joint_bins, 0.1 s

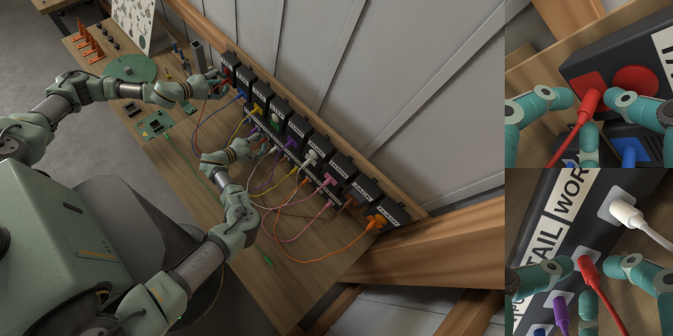R joints 63 -1 -105 71 20 -90 -46, 660 59 49, 94 -3 -34, -34 1 -94, 29, tips 0 -23 147, 19 11 147, -20 11 146. L joints 49 52 -63 106 20 -60 -93, 665 297 169, 93 -2 -37, 37 0 93, 29, tips 0 23 147, 20 -12 146, -20 -11 146. Torso joints 415. Base. Camera 298 -285 894, 28 30 -91, 76 -65 2

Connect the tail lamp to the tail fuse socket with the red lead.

127 132 135 145 138 114 125 53 128 128 128 128 128 128 128 128 128 127 132 129 137 133 121 130 55 128 128 128 128 128 128 128 128 128 128 128 128 128
